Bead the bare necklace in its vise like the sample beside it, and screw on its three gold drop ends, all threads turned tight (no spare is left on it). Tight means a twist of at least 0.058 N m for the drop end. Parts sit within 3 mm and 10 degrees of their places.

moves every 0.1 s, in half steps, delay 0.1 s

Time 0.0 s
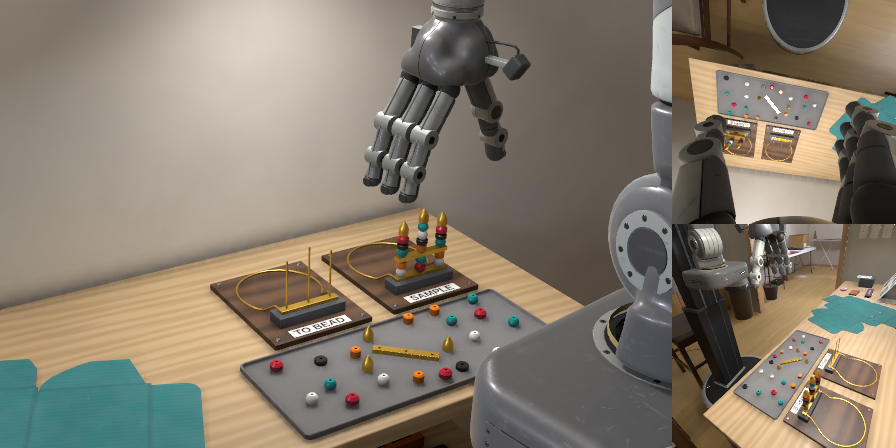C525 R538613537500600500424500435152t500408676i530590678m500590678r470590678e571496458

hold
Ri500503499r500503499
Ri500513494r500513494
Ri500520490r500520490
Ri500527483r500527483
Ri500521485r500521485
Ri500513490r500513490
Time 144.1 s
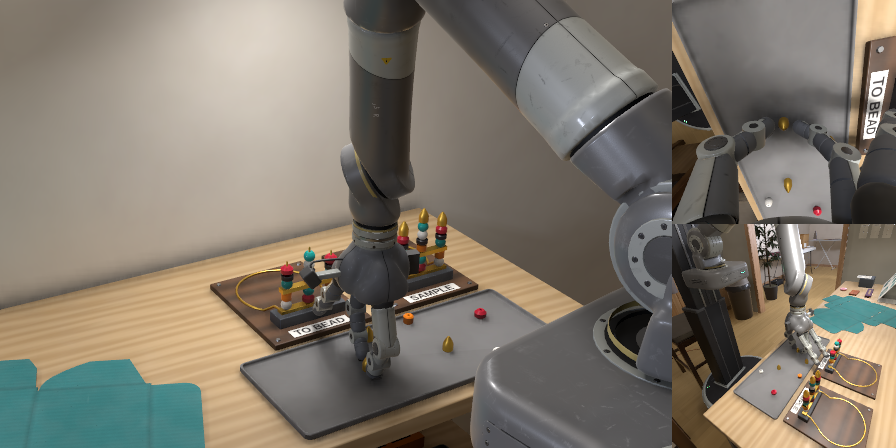C525 R518691551500600500466500594023t500475676i530624657m500522678r470625657e521539498

Rt500505500m500495500
Rt500505500m500495500
Rt500505500m500495500
Rt500502500m500499500
Rt500503499i500499501m500496498r500499501
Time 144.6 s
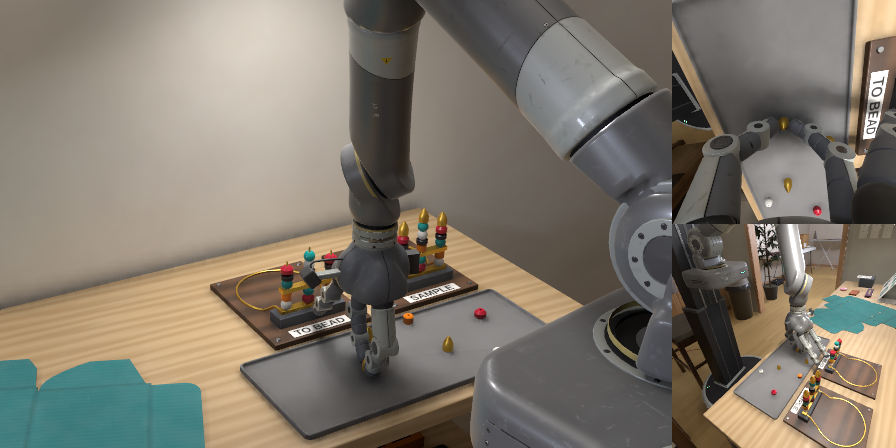C525 R518691551500600500466500594011t500482676i530624657m500516679r470625657e521539497

Ri500496503m500495498r500496504
Rt500504498i500495504m500494498r500494505
Ri500495504
R500492500i500493505r500496504
R500480500i500493505r500495504
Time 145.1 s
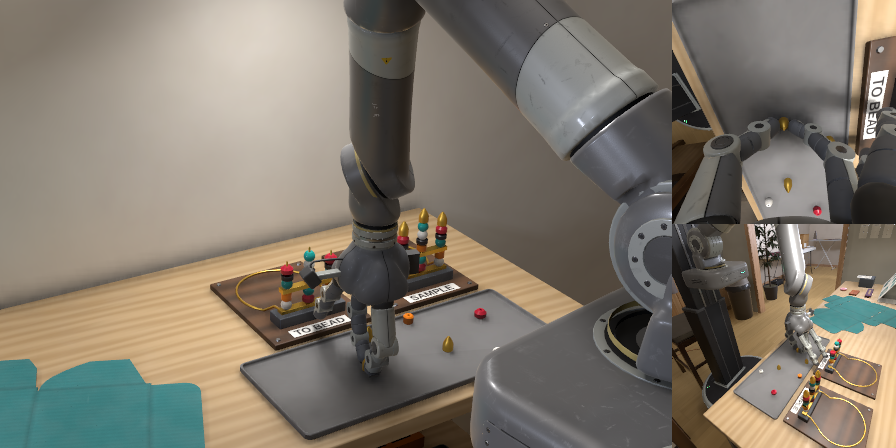C525 R518690551500600500466500594010t500482676i530617663m500516678r470619662e521538497

R500456500500496500500i500494504r500497503
R500428502500486500500i500496503r500499500
R491406509500468500500
R479394517500444500500r500500499e528446462
R462398536500426498500r500495503
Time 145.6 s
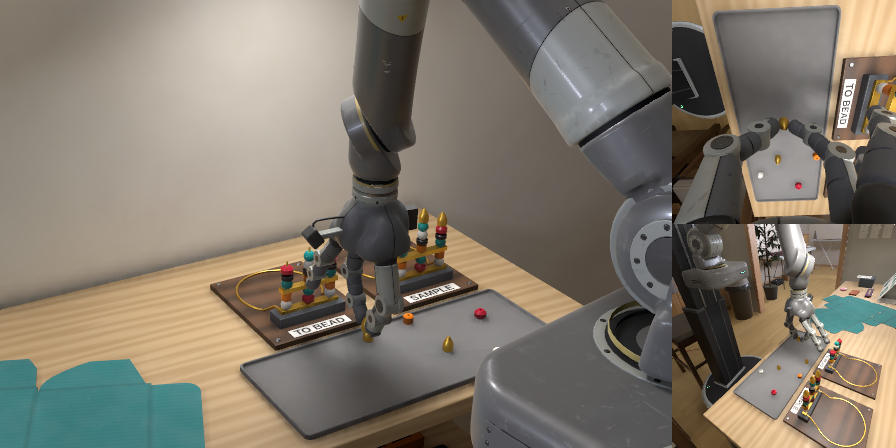C525 R516669553499600501443499582010t500482676i530611668m500516678r470615664e527525489

R443412554498416498500
R428438569498412498500
R421464581500412500500
R419488579500422500500
R426508571500438500500
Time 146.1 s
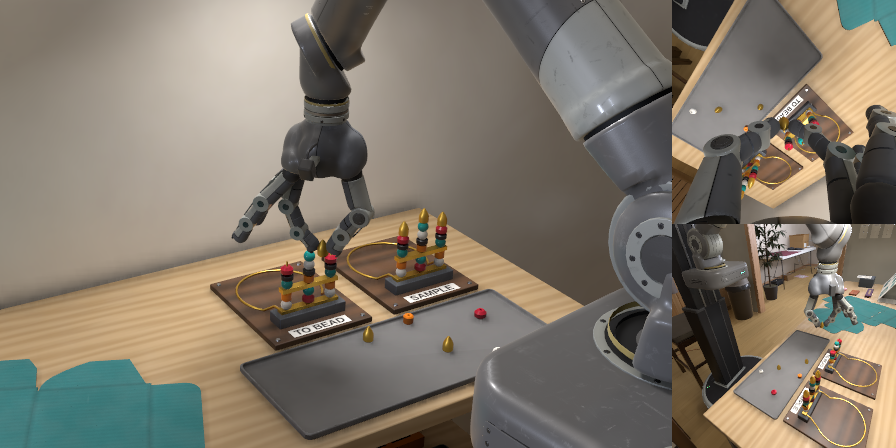C525 R497654572500600500401500516010t500482676i530611668m500516678r470610667e529530497

R443520552500456502500
R466522532500474502500
R485516515502488502500
hold
hold
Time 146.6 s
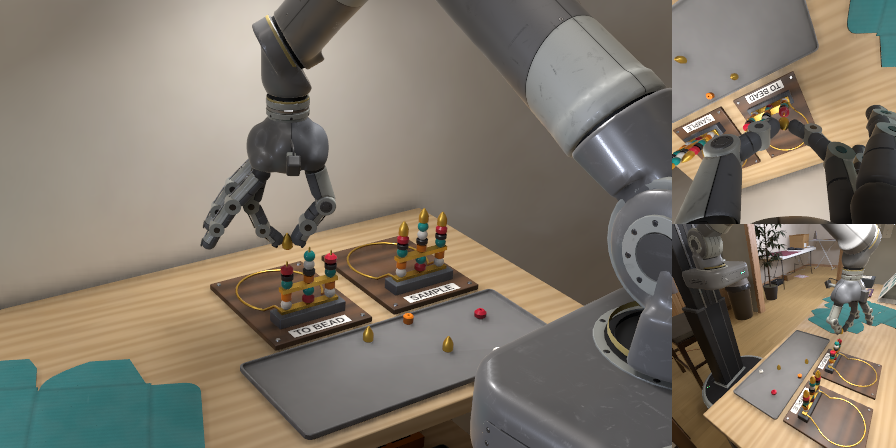C525 R488659580500600500400500492010t500482676i530611668m500516678r470610668e527540504

hold
hold
R500514500
R500526500
R500526500
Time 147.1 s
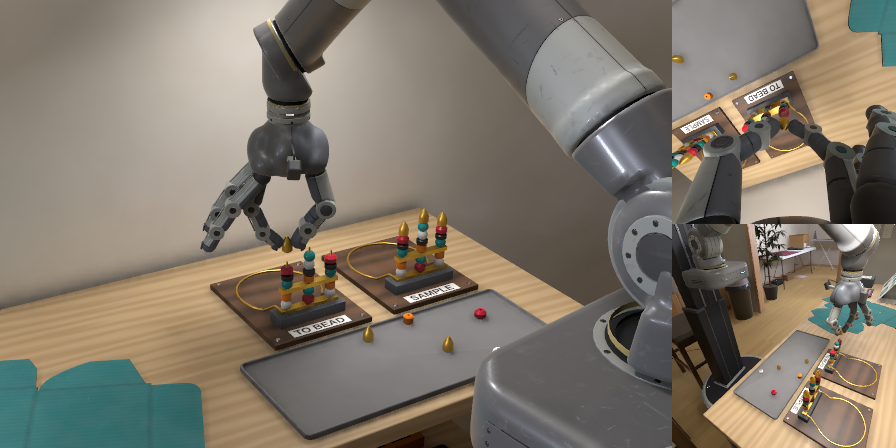C525 R488662580500600500400500492010t500482676i530611668m500516678r470610668e527541505

R500518500
R500514500
R500512500
hold
hold
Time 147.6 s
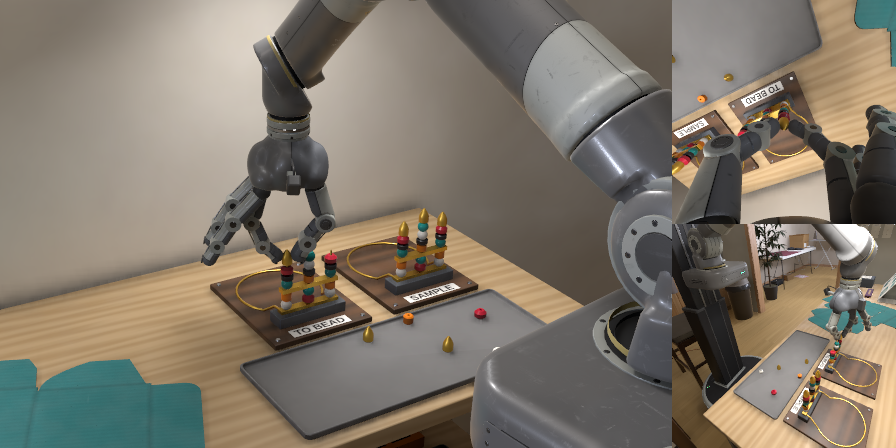C525 R488665580500600500400500492010t500482676i530611668m500516678r470610668e526543506

hold
hold
R500500500500524500500t500505499i500498501m500492497r500498502e485504491
R500500500500554500500i500495503m500491497r500495503
R500500500500580500500i500494504r500493504
R500502500500600500500t500505498i500493504r500494504
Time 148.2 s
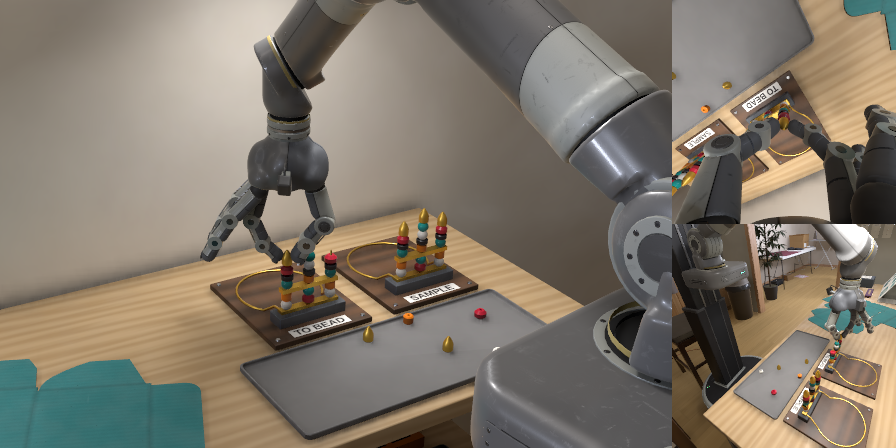C525 R488665580500600500402500520009t500482676i530608670m500515678r470607670e522544503

R500502500500608500500r500495503
R500500500500610500500
R500502500500610500500i500498501
R500502500500610500500e464522476
R500500500500610500500
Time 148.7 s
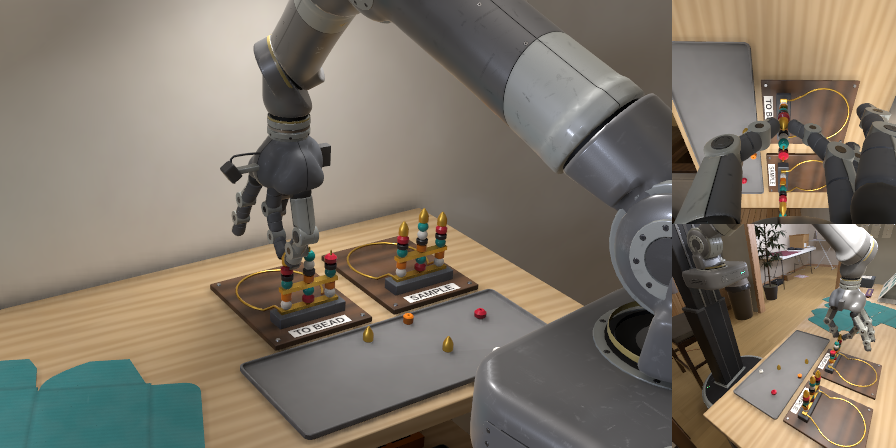C525 R488665580500600500469500595009t500482676i530601673m500515678r470601673e514548497

R500500500500606500500
R500502500500588500500
R500500500500562500500
R500500500500532500500
R500500500500510500500
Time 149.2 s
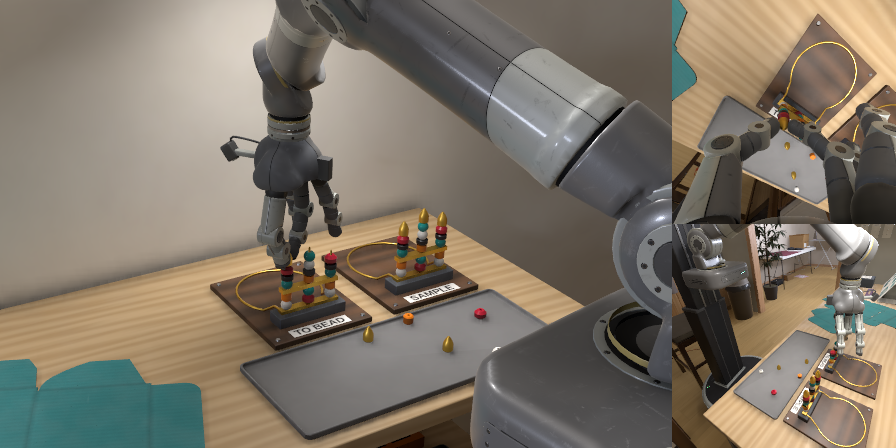C525 R488665580500600500547500588009t500482676i530601673m500515678r470601673e508552494

hold
hold
R500498500t500503499m500496498
R500496500500496500500t500499500m500499500
R500492500500476500500t500498500m500501500
R500492500500450500500t500497500m500502500
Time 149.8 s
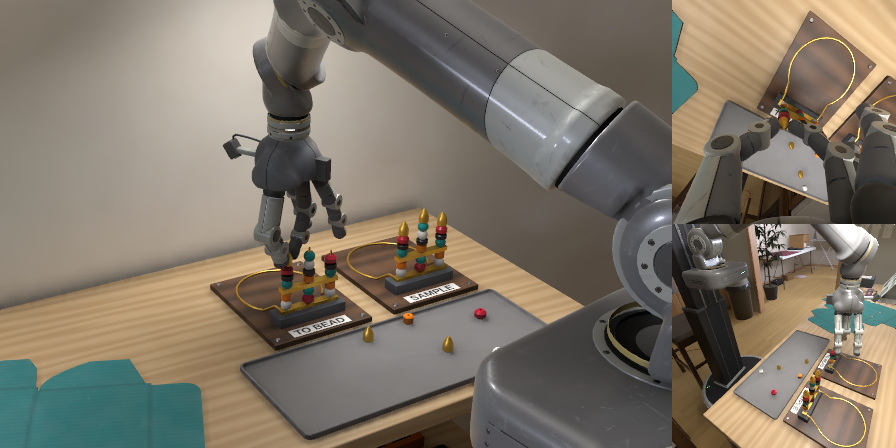C525 R488665580500600500546500589011t500482676i530601673m500516678r470601673e509551494

R500494500500424500500t500498500
R500496500500406500500t500499500i500509495r500509495e523482515
R500498500500402500500i500515490m500501500r500515490
R500498500500400500500i500516489r500516489
R500498500500400500500i500514490r500514490
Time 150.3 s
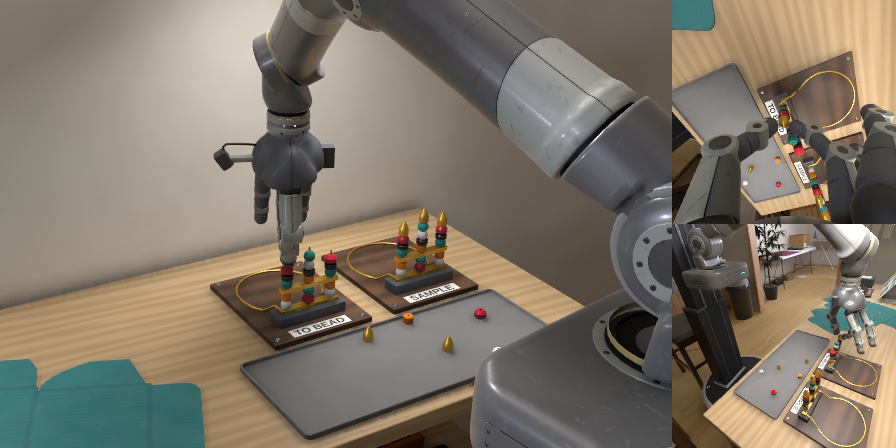C525 R488664580500600500467500594014t500480676i530612667m500517678r470612667e516546498

R500498502500402500500r500509493
R500500500500402500500i500505496r500505496
R500500500500400500500i500502498e523490517
R502500500500400500500r500504496
R500500498500400500500r500503497
